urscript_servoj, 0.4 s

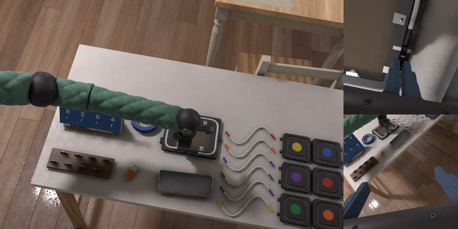R joints 38 9 -15 127 52 -107 173, 693 -31 1341, 39 64 -66, 87 -50 2, 110. L joints 48 34 -31 49 -135 86 3, 942 580 889, 2 1 -100, 10 -100 0, 5. Torso joints 892. Camera 968 -121 2358, -6 49 -87, 97 24 7
servoj([0.6563, 0.1619, -0.2647, 2.2132, 0.9092, -1.8714, 3.0241]) # right
rq_move(0) # right
servoj([0.8290, 0.5928, -0.5456, 0.8551, -2.3646, 1.4985, 0.0537]) # left
rq_move(243) # left
set_torso([0.892])

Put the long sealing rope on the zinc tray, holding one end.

servoj([0.6546, 0.1629, -0.2634, 2.2139, 0.9098, -1.8708, 3.0231]) # right
servoj([0.7424, 0.6866, -0.4752, 1.1228, -2.3697, 1.4407, 0.1655]) # left
rq_move(239) # left
